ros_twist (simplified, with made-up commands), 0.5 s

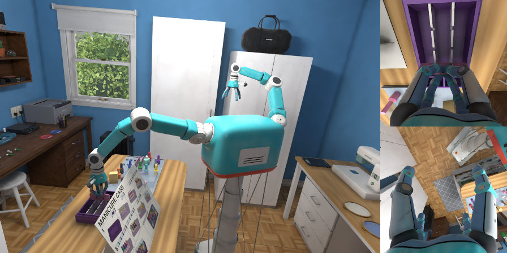R 394 -141 523, 0 0 -100, 0 100 0, 126, tips 0 -73 123, 72 0 123, 0 72 123, -72 0 123. L 65 784 85, -4 -1 -100, -31 95 1, 4, tips 0 9 122, 8 0 123, 0 -9 122, -9 0 123. Base. Camera -978 747 824, 87 -37 -33, -36 -93 8

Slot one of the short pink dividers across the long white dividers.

right_twist: {linear: {x: 0.000, y: 0.000, z: 0.000}, angular: {x: 0.00, y: 0.00, z: 0.00}}
right_gripper: {position: 0.126}
right_thumb: {thumb_x: 0.000, thumb_y: 0.000, thumb_z: 0.000}
right_index: {index_x: 0.000, index_y: 0.000, index_z: 0.000}
right_middle: {middle_x: 0.000, middle_y: 0.000, middle_z: 0.000}
right_ring: {ring_x: 0.000, ring_y: 0.000, ring_z: 0.000}
left_twist: {linear: {x: -0.002, y: -0.006, z: -0.040}, angular: {x: 0.04, y: -0.03, z: 0.00}}
left_gripper: {position: 0.000}
left_thumb: {thumb_x: 0.000, thumb_y: 0.000, thumb_z: 0.000}
left_index: {index_x: 0.000, index_y: 0.000, index_z: 0.000}
left_middle: {middle_x: 0.000, middle_y: 0.000, middle_z: 0.000}
left_ring: {ring_x: 0.000, ring_y: 0.000, ring_z: 0.000}
cmd_vel: {linear: {x: 0.000, y: 0.000}, angular: {z: 0.000}}
